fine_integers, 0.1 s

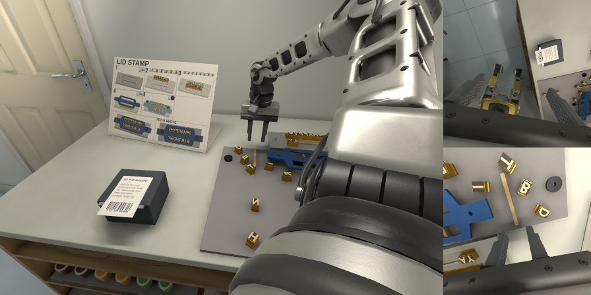R 320 -595 926, 0 0 -100, 90 43 0, 33. L 401 -42 1276, 0 0 -100, 0 -100 0, 110. Base. Head -55 35. Camera 91 -72 1279, 47 -67 -58, -82 -58 0
32000,-59522,92575,-16787,-26553,26,3332,40139,-4185,127582,-31416,-2,-20,11000,0,0,0,-9533,6149

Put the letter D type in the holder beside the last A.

34344,-57122,92175,-21342,-23047,25,3332,40162,-4173,127571,-31423,-2,-6,11000,7,2,3,-9530,6149
